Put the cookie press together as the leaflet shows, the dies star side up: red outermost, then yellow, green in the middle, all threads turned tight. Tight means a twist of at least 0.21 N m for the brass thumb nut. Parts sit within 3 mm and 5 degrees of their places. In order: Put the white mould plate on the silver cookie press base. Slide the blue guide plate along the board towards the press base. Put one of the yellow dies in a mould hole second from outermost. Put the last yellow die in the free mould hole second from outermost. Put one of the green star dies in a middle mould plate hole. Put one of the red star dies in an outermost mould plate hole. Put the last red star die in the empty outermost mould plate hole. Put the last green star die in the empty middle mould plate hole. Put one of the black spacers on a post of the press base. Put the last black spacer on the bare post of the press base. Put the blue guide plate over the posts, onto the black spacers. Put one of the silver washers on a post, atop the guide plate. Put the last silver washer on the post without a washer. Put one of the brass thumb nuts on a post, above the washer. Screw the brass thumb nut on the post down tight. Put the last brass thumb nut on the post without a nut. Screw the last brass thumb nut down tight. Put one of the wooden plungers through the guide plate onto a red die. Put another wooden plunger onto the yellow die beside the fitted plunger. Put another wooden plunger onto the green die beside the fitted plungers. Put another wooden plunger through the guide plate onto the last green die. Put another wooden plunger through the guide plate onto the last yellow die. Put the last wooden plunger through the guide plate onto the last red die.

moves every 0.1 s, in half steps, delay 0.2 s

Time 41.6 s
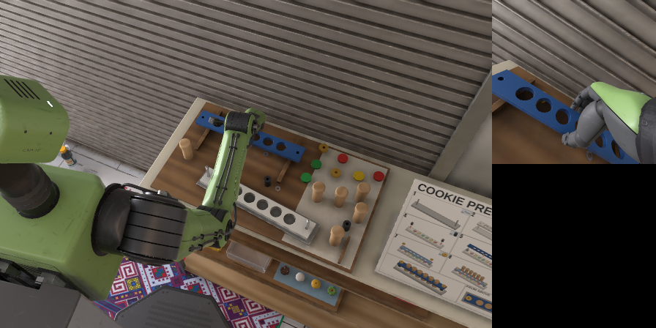C558 R490787455493600503542500591046t515515624i523576625m506576625r490541558e468750360

R475506458500496500500
R482512467
R490520484
R496520496
hold
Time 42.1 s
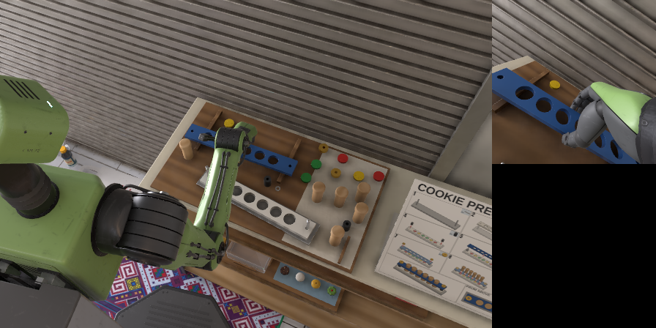C558 R483788444493600503539499592046t515515624i523576625m506576625r490542556e464755349

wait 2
R500504500t501525495i499487498m500488497r500501499
Rt500509499i500496499m500496499r500501500
Rt500499500i500501500m500501500r500499500
Rt500498500i500502500m500502500r500499501
Rt500497500i500503500m500503500
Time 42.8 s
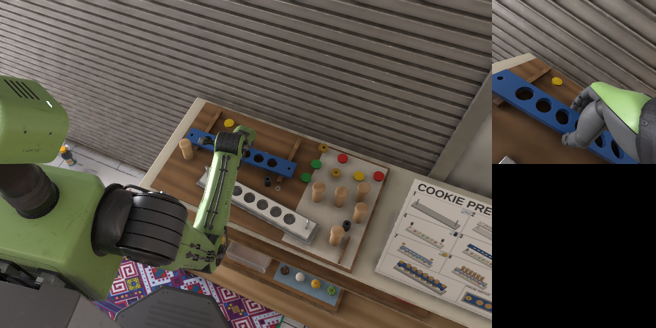C558 R483791443493600503539500592047t515515625i523577625m506576626r490543556e463755348

Rt500496500i500504500m500504500
R499502501t500495500i500506500m500506500r500499504
Rt500497500i500504500r500499505
Rt500499500r500498506
Rt500501500r500499505
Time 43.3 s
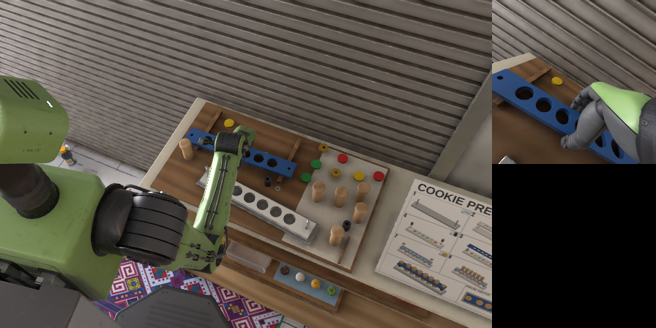C558 R483791443493600503539500592058t515509625i523582625m506582626r490542558e463755348

R500502500r500500504
hold
hold
R500490500
R497478500
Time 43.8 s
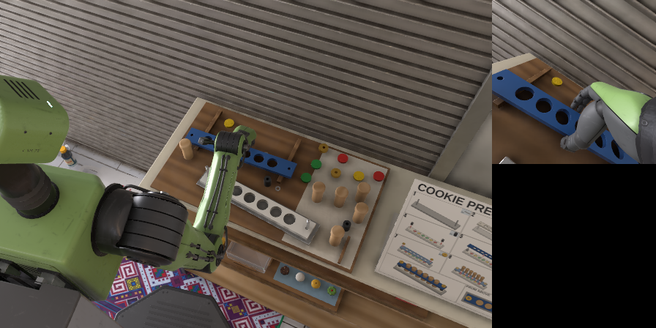C558 R483791443493600503539500592060t515509625i524584625m506585626r490540565e463755348

R497468500
R497466500
R499478501
hold
hold
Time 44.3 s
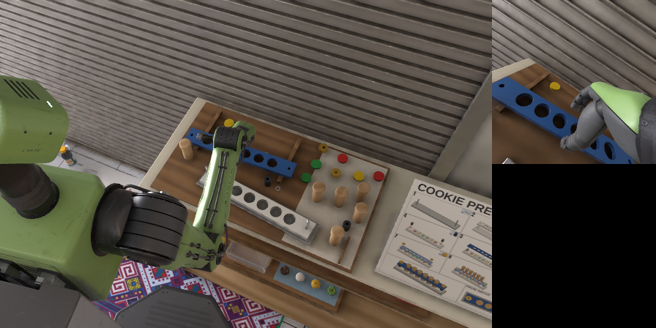C558 R483784443493600503539500592060t515509625i524584625m506585626r490541566e463755349

hold
Rt499498500i499504500m500495498
Rt500491501i497511501m499481489
Rt500484500i495517500m499463468
Rt500482498i494515498m500467460
Ri495509497m501482464
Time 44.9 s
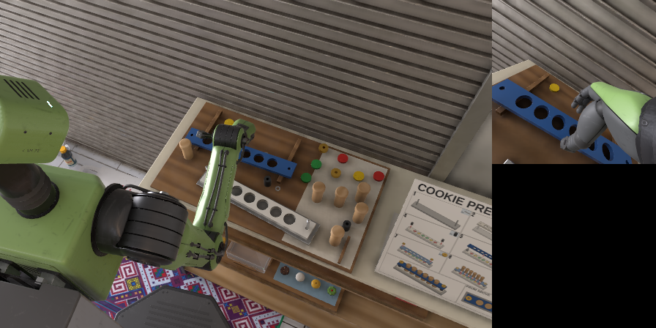C558 R483783443493600503539500592062t515506625i522589626m506577622r490541566e464755349

hold
Rm500499491
Rm500500497
hold
hold
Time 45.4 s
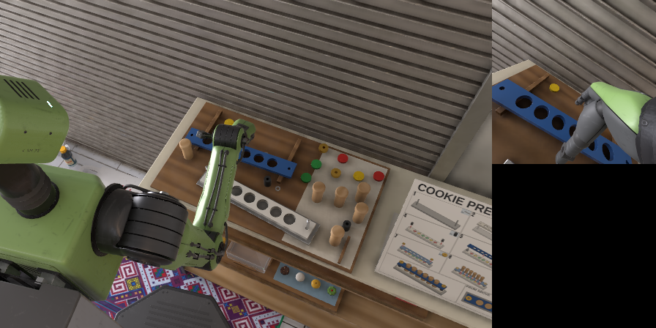C558 R483783443493600503539500592069t515488623i516601625m506544576r490541566e464755349

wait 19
R500472500t500506501i499499500
R500438500t500516501i499490500
R500416500t500516501i499490500
R499408501t500513500i500492499
R500402506t500513500i500492499
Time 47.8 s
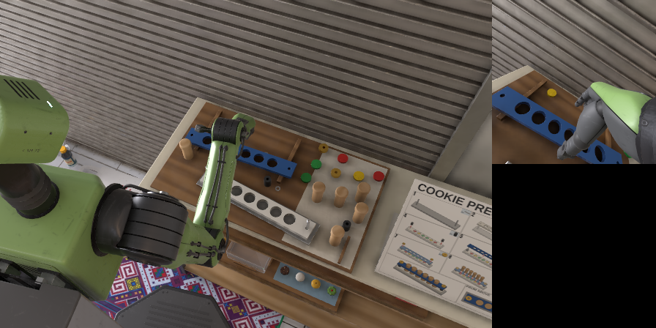C558 R483774443493600504539499592055t515499624i515593626m506544574r490541566e464754351

R500410514t500513500i500489500
R497452542497492500500t500511500i500488500
R494500571497486497500t500503500i500495500
R491542576499484496500t500502500i500495500
R489568571499484496500t500497500i500499500
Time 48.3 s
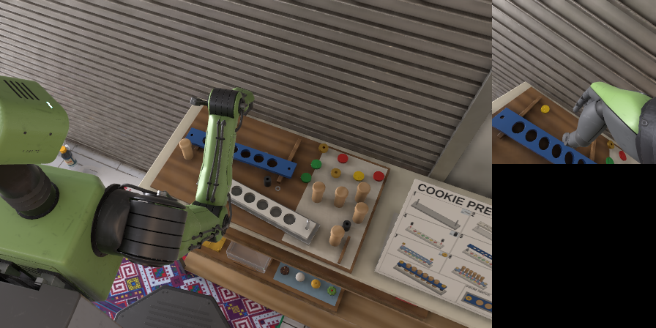C558 R482754450494600502535500594029t515517624i515578625m506544574r490541566e467748365

R483582562499484496500t501506499i501491499m500500499
R477584557501482496500t500502500i500498500m500499500
R473586549501482496500t501508499i501492499m500500499
R470584541501484496500t500499500i500502500m500500501
R476568530501488496500
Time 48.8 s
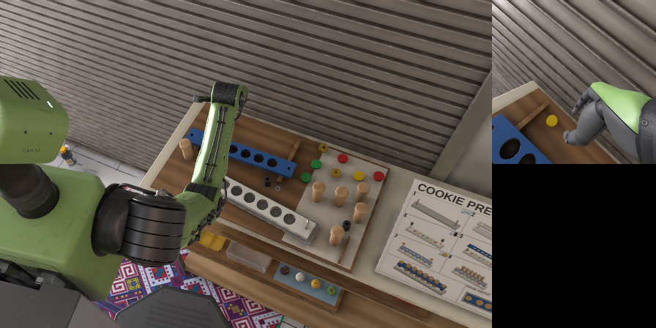C558 R478773467497600499520501598023t515520624i515573625m506543574r490541566e463744374

R480550517503490497500m500500501
R487528507
hold
R500504500
hold
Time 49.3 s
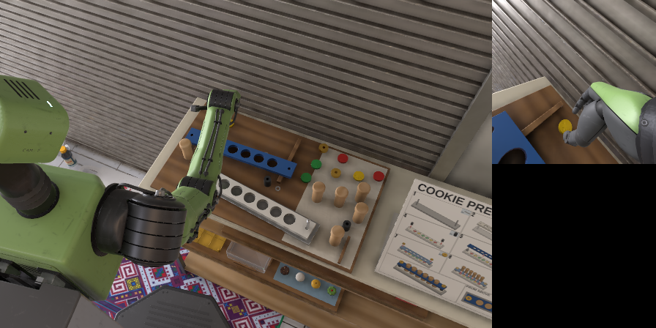C558 R473786473500600500511500599024t515520624i516574625m506543575r490541566e460741377

hold
hold
R503512500
R503522500
R503528500
R503528500500500500500
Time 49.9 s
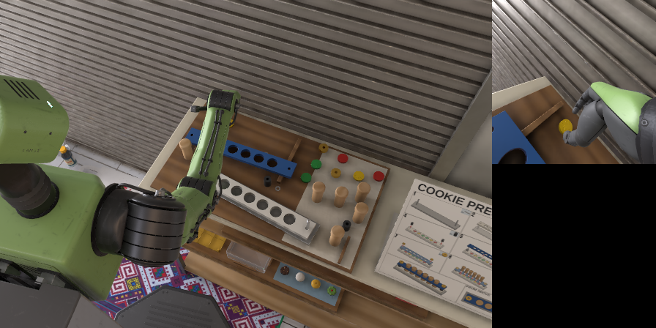C558 R473787473500600500511500599024t515519624i516574625m506543575r490541566e460742377

R501524501
R501520501
R500514500
hold
hold
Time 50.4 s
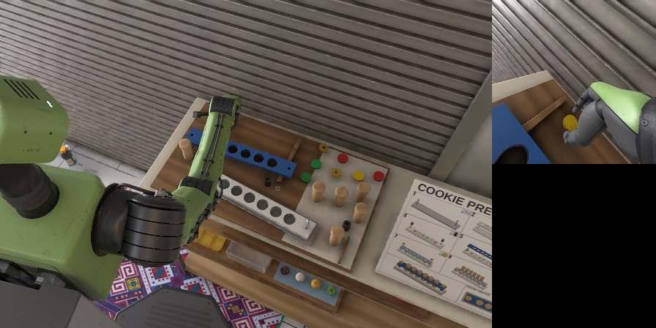C558 R474793473500600500511500599024t515519624i516574625m506543575r490541566e461741377

hold
R500502500t500505500i500496500
hold
hold
Rt500503500i500497500
Ri499497500
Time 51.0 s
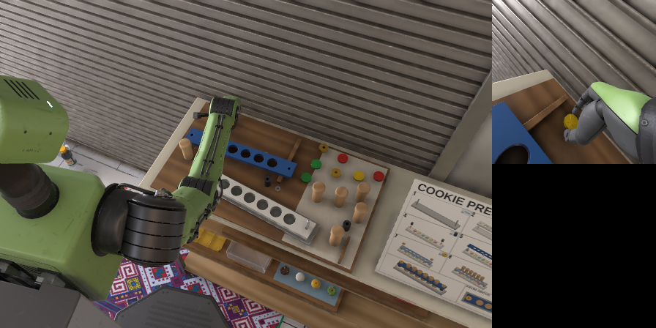C558 R474793473500600500511500599019t515524624i516571625m506543574r490541566e461741377

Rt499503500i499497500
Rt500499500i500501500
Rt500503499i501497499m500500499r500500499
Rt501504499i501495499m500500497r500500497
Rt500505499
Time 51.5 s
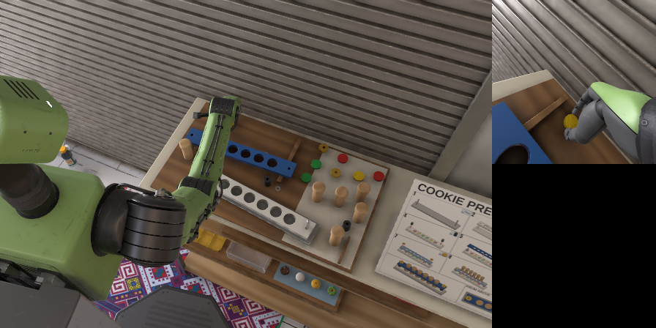C558 R474793473500600500511500599017t515525624i515570625m506543574r490541566e461741377

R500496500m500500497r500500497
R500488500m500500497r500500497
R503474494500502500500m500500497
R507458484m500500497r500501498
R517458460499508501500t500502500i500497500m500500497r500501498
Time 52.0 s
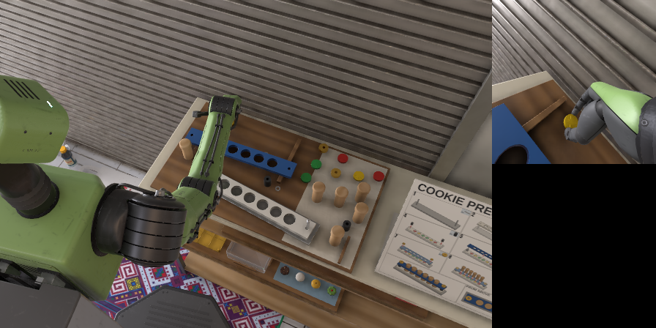C558 R474791473500600500512500599014t515527624i516568625m506543570r490541561e461742377

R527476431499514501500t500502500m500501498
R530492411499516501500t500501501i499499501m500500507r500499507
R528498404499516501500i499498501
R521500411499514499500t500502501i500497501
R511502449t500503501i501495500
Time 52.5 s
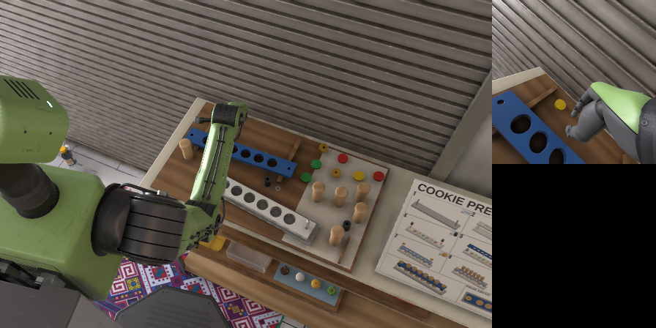C558 R480783457499600500522500598008t515531624i515564625m506543571r490541563e462749365

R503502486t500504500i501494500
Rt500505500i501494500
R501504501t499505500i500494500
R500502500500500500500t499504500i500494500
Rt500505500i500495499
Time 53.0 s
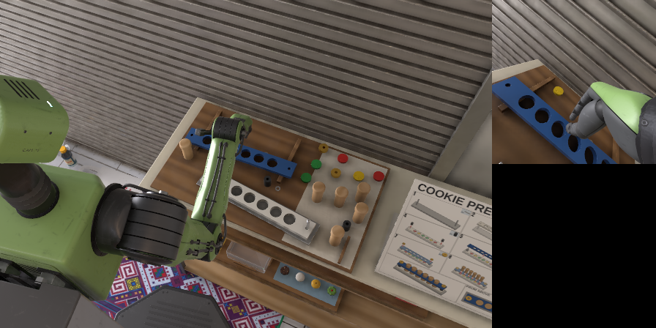C558 R482783447499600500526501596000t515535624i516557626m506543574r490541566e463753354

R496504510500498500500t500493500i499509499
R491508534500496500500t500484500i498518500
R486508557500492500500t500481500i499521500
R480506574500488500500
R474506579500486500500
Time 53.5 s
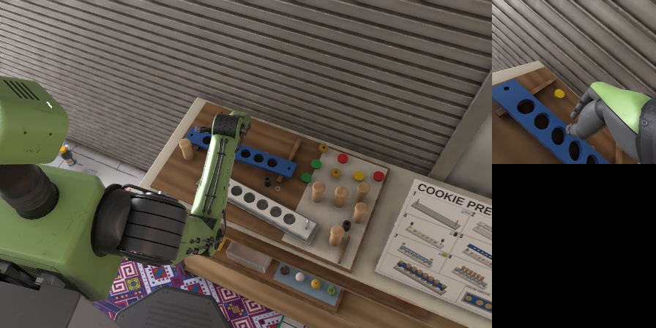C558 R481784452499600500524501597011t515528625i515565626m506544574r490541566e462752357

R473506575501486499500
R474506562501488499500
R480510542501492499500
R487512524
R496508510
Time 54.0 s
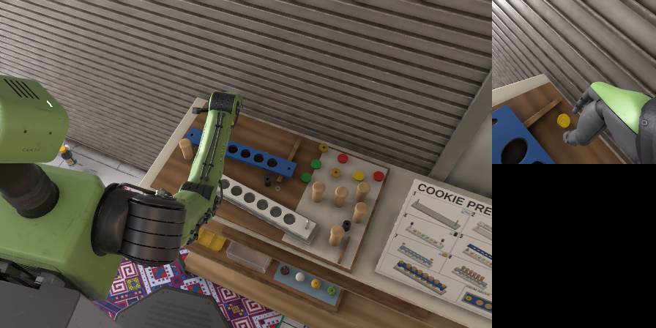C558 R474785471500600499512501599025t515519625i515574625m506544574r490541566e461743374

R499502501500500500500
hold
hold
hold
R501514501
R503524500
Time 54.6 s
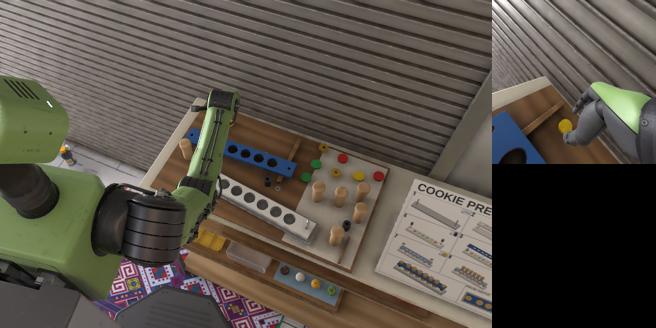C558 R473786473500600500511500599025t515519625i515574625m506544574r490541566e460741377

R503528500
R501528499
R500524500
R500520500
R500514500
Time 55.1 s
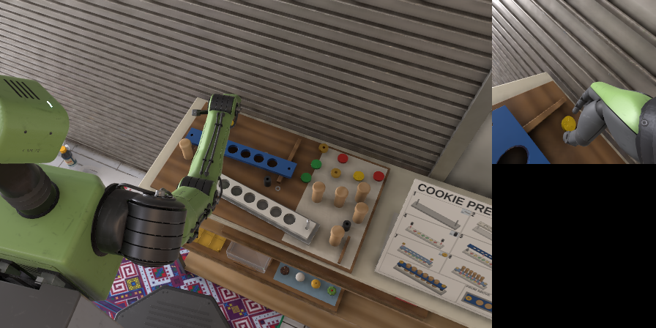C558 R474791473500600499511501599025t515519625i515574625m506544574r490541566e460741377

hold
R500506500500500500500
hold
Ri499500500
hold
Rt501506499i500496500
Ri500495500
Rt500506500
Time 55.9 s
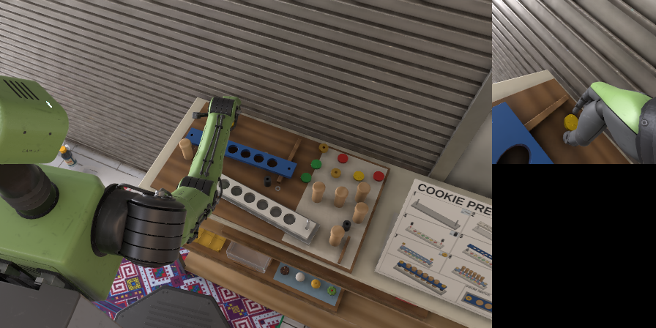C558 R473793473500600500511500599025t515519625i515574625m506543574r490541566e460741377

Rt500503500i500494500
Rt500503501i500494500
Rt500504500i500493500
Rt500504500i501492499
Rt500502499i501494499r500500499
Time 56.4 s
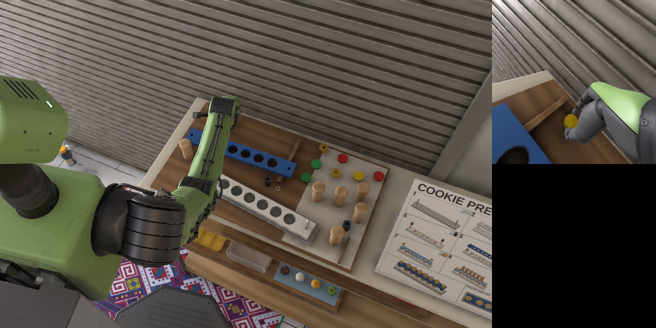C558 R473793474500600500511499599016t515526625i515571626m506543574r490541566e460741377

Rt500506499i501491498m500500498r500500497
Ri501492498m500500497
Ri501492498m500500497r500500497
Rm500500497r500500497
Rm500500497r500500497
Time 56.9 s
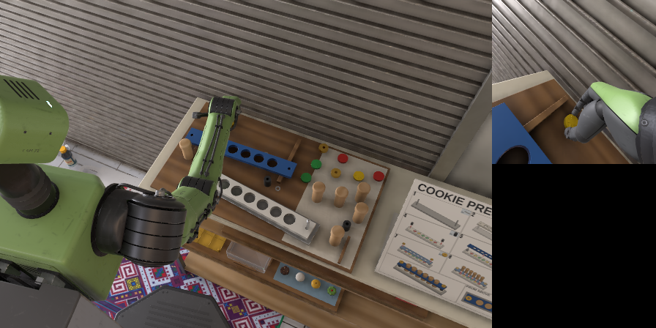C558 R474793474500600500511500599015t515527625i515569626m506543572r490541564e460741377

Rm500500497r500500497
hold
R500504497t501506498m500501498r500501499
R500496497500500500500
R503484497
R506464492500502500500
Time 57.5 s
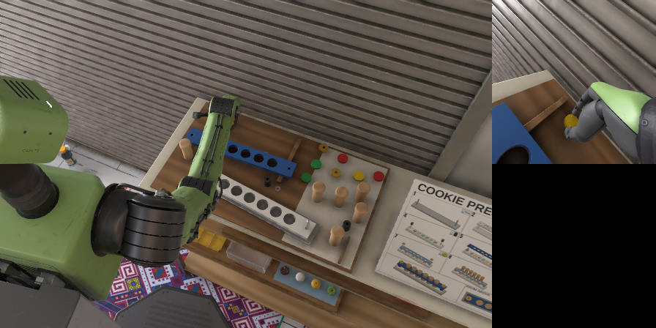C558 R474793473500600500511500599015t515527625i515569626m506544567r490541559e460741377

R511454475499504501500
R523466446499510501500
R530484419499514501500
R530496405499516501500
R526498404500516500500
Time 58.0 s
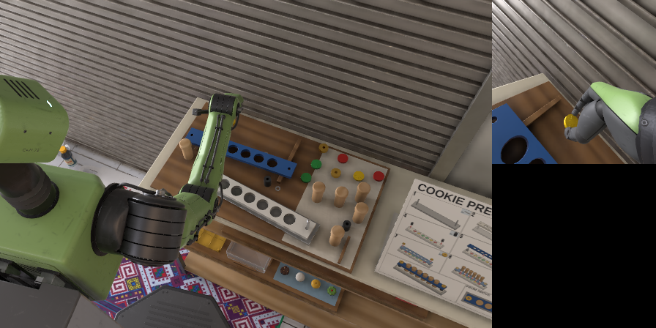C558 R476785467500600500515500599015t515526624i515569626m506545567r490542559e461745371

R520496401500514500500
R514492401497514500500
R509488401497512500500
R504484402500510500500
R500480401500510500500
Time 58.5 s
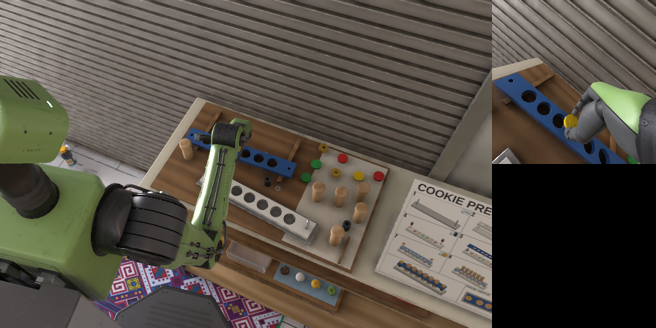C558 R482782440499600500529500596015t515526624i515569626m506545567r490542559e463755348

R496480402500508500500
R492498409499506499500
R490518422
R492534455
R496542484
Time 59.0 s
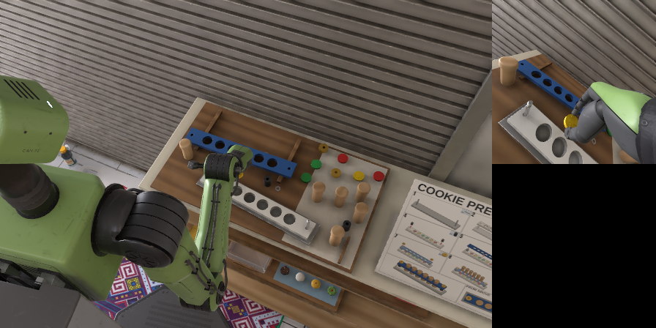C558 R482778414500600501537499593015t515526624i515569626m506545567r490542559e464758323

R497530500
R499512501
R499502501500500500500
hold
hold
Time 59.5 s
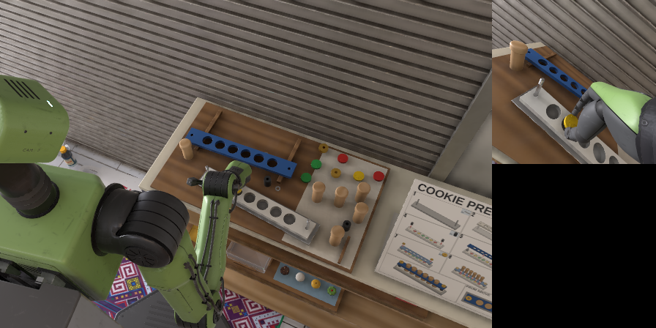C558 R481784408500600500537500593015t515526624i515569626m506545567r490542559e463757315

hold
R500506500
R500510500
R501512499
R500512500
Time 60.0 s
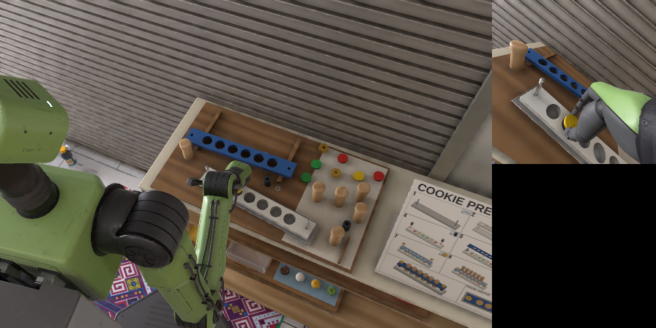C558 R481785408500600500537500593015t515526624i515569626m506545567r490542559e463757315

hold
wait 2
Rt500503500i500496500
R499504499t500499500i500499500
Rt500499500i500502500
R500504500t500498500i500503500
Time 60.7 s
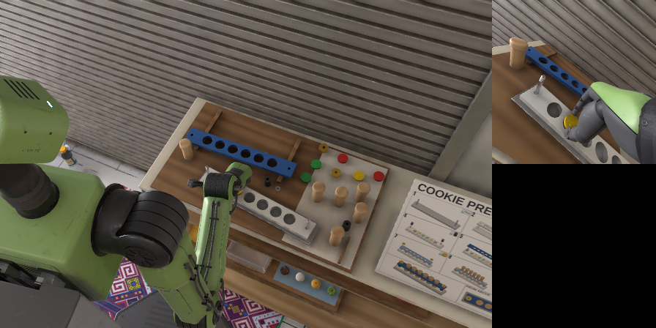C558 R481786408500600500537500593016t515526624i515569626m506544567r490542559e463757314

Rt500497500i500504500
Rt500495500i500505500m500500502r500500502
Rt500496500i500505500m500499505r500499504
Ri500505500m500499505r500499505
Ri500502500m500500505r500499504
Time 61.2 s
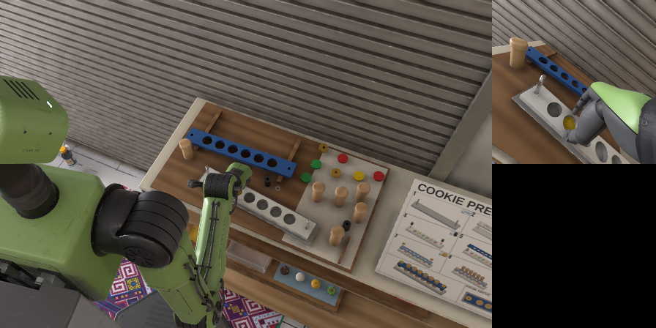C558 R481786408500600500537500593023t515521624i515573626m506544568r490541560e463757314

Ri500499500m500500503
hold
Rr500500501
R499486501
R499458501500502500500
R510442510500506500500
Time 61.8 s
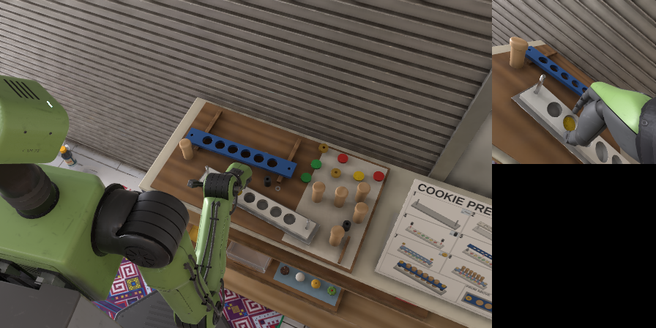C558 R481786408500600500537500593025t515520624i515574626m506543574r490540565e463757314

R530438524497514500500
R549462535494520500500
R568504545494524500500
R579532545494526500500
R585536540496526499500
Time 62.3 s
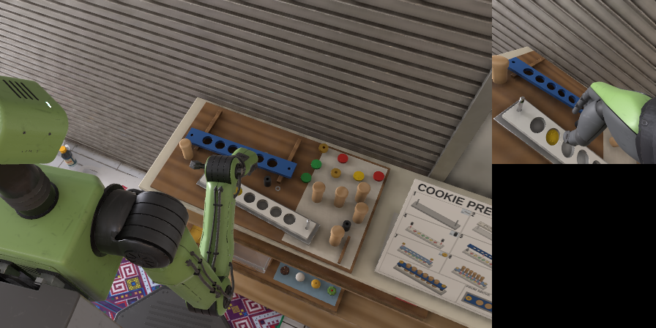C558 R487773412500600498546502589025t515519624i515574626m506543574r490540566e470757325

R589534535496526499500
R592530530497528497500
R595526524500528497500
R596522520500528497500
R599518514500528497500
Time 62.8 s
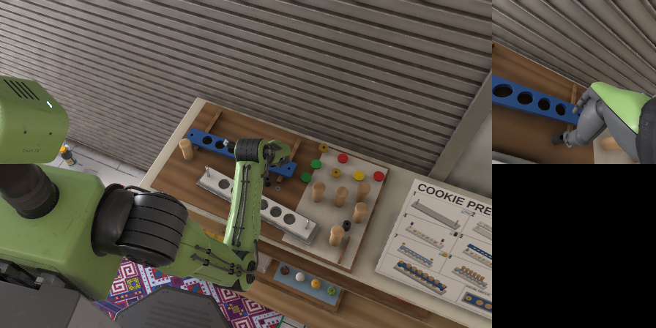C558 R510781423499600494567506574025t515519624i515574626m506543574r490540566e484752337

R600514510501530496500
R600510504503530497500
R600506499503530497500
R600502493503530497500
R600498487503532497500
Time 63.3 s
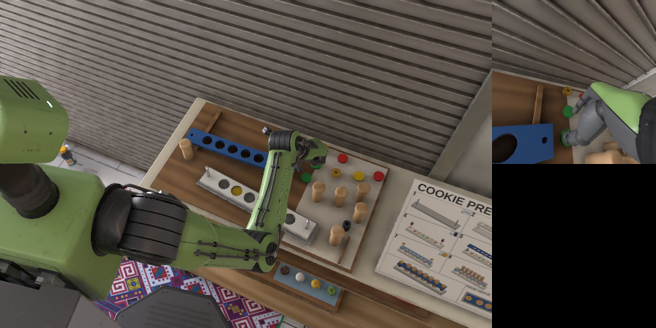C558 R537786427498600495585504553025t515519624i515574626m506543574r490540566e496745345

R596496483504530496500
R592496479506530497500
R576502477506524497500
R555508482503516497500
R531510489501508499500
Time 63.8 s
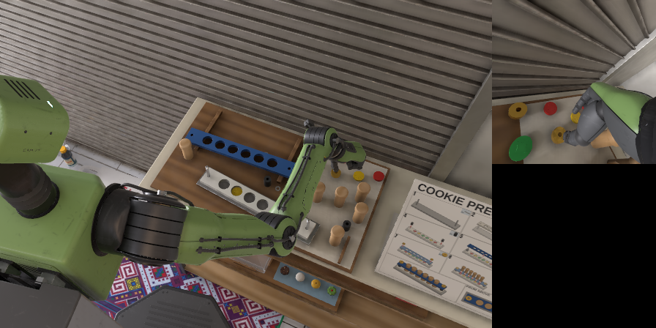C558 R564785424499600498597501526025t515519624i515574626m506543574r490540566e506736351

R511506494
R501502499
hold
hold
hold
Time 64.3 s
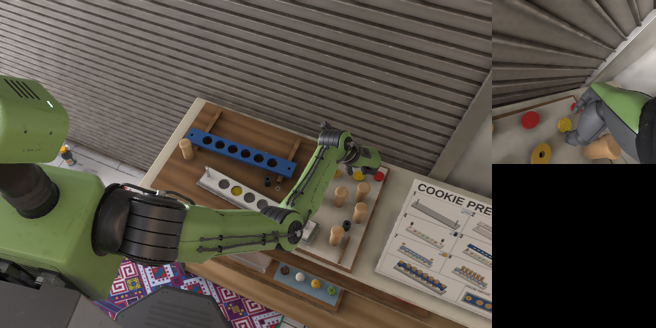C558 R572786421500600500598500519025t515519624i515574626m506543574r490540566e509733352

R500518503500496500500
R503532506500492500500
R500536506500492500500
R499532504500492500500
R499522501
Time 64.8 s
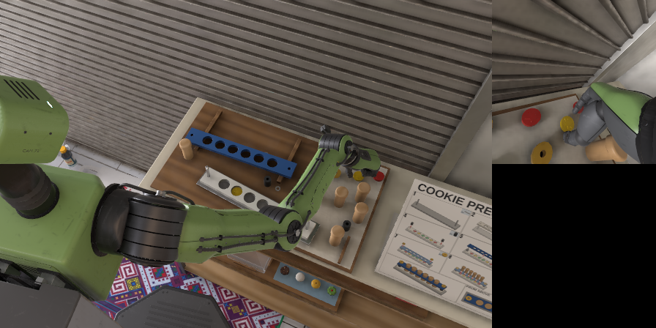C558 R572790421500600500597500522025t515519624i515574626m506543574r490540566e509734353

hold
hold
Rt500505500i500494500
hold
Rt500505500
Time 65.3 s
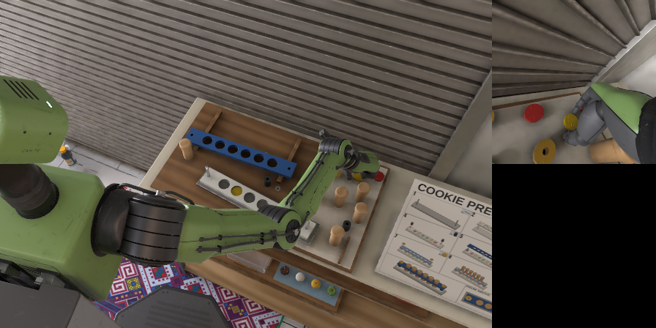C558 R572793421500600500597500525024t515520624i515574626m506543574r490540566e508734354

Rt500504500i500493500
Rt500504500i500493500
Rt500504500i501492499
Rt500503499i501493498
Rt500505499i501492498m500500497r500500497
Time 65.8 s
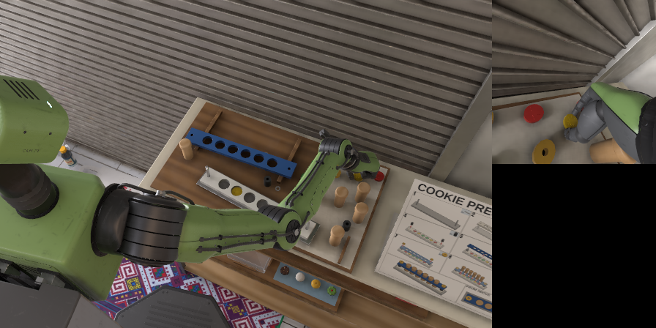C558 R572793421500600500597500525016t515526625i515570627m507543574r490540566e508734353

R497500503500502500500t500506498
R497492503500504500500m500500497r500500497
R493474504500504500500m500500497r500500497
R480458503499504499500
R458450497m500500497r500501498
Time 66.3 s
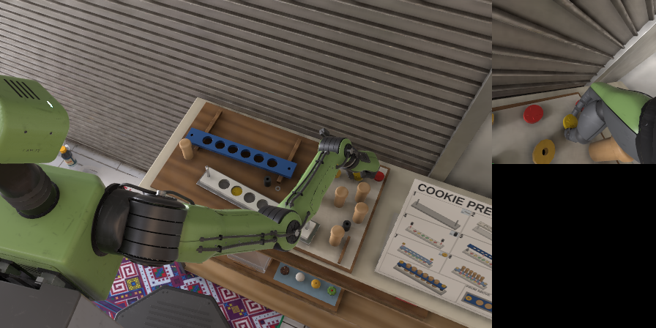C558 R572791421500600500597500523016t515525624i515568626m507544571r490540563e508734353

R432452491500498497500
R418456486500494497500
R411462479499492499500m500500499r500501499
R410466474497490500500
R411468470499490501500
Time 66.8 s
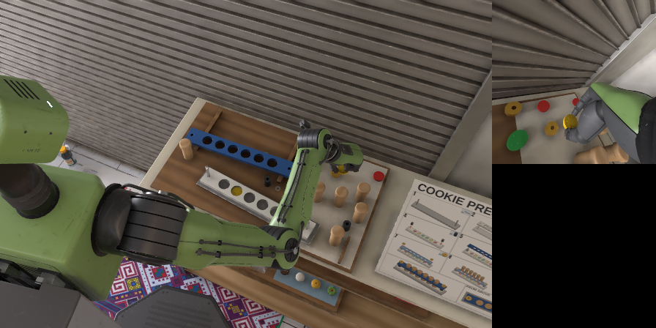C558 R556778419502600500597498525016t515525624i515568626m507544567r490541560e507738343

R412470466499492501500
R412470460499492501500
R415470457500492503500
R417470453500494503500
R419474448499492504500
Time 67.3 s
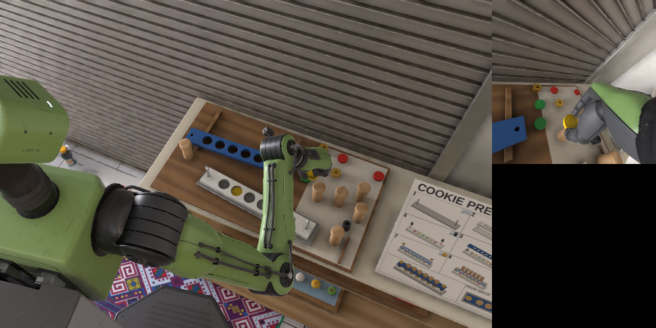C558 R533768408503600500594497533016t515525624i515568626m507544567r490542559e503743330

R421476443497492503500
R429500446499486504500
R442540456500476503500
R459572470500468503500
R479588484499468501500
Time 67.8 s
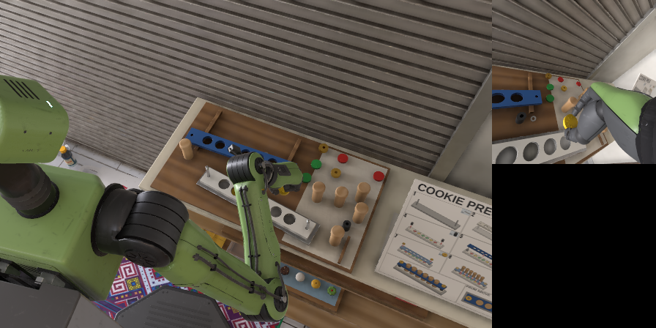C558 R513764393501600500590499543016t515525624i515568626m507544567r490542559e500745316

R490584496499474501500
R494568503501480501500
R496544501501488501500
R497520500500494500500
R497506500
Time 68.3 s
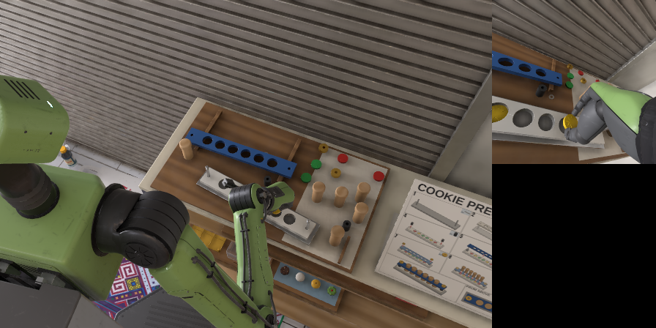C558 R509783390500600499577501563016t515525624i515568626m507544567r490542559e494744301

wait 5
R497504500
hold
hold
hold
R499508501
R500512503t502506499
R499512504500498500500
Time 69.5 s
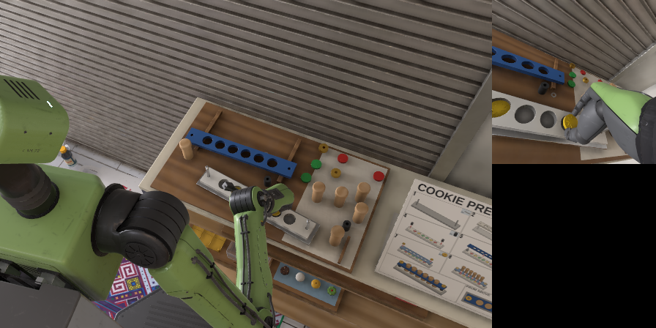C558 R509784390500600499576500565016t515525624i515568626m507544567r490542559e493744300

R497512503
R497508500500498500500
hold
Rt499506499
hold
